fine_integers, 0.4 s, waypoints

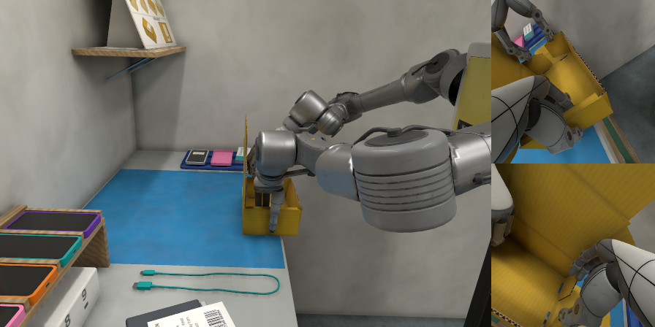R 560 -232 932, 2 -1 -100, 100 5 2, 55, tips 13 15 134, 25 86 135, 6 86 135, -11 87 131. L 557 -31 878, -1 17 -99, -6 98 17, 5, tips 17 -40 133, 25 -60 134, 6 -62 134, -11 -63 131. Base. Camera 633 731 1316, -1 -94 -34, -100 0 3
55952,-23201,93217,21499,22644,150,5496,1274,1494,13393,2485,8613,13537,627,8609,13538,-1136,8736,13142,55715,-3104,87849,921,-31261,-2697,467,1699,-4023,13256,2518,-6036,13403,589,-6184,13378,-1118,-6263,13051,0,0,0

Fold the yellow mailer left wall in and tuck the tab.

55545,-22951,93743,22553,21973,-44,7640,1118,608,13394,2486,9588,13538,666,10702,13640,-1136,9636,13143,55848,-3349,87829,911,-31256,-2686,0,1597,-6322,12328,2284,-4745,12878,564,-5626,13146,-1117,-6032,12966,-4,-11,2
